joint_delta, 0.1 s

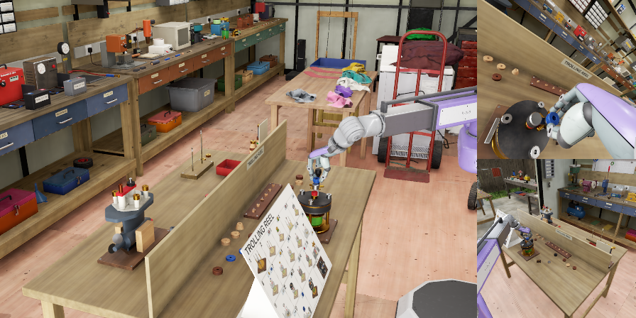R joints -48 89 195 -35 -77 75, 614 473 192, 0 1 -100, 92 -39 0, 17, tips 15 32 121, 23 64 123, 6 64 122, -8 29 70, -17 31 61. Torso joints 701. Base. Camera 279 2129 907, 33 -87 -36, -93 -36 0

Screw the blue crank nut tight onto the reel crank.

R490501540479370667485t500504499i500499500m500499500r500501500l500501500 B500500500
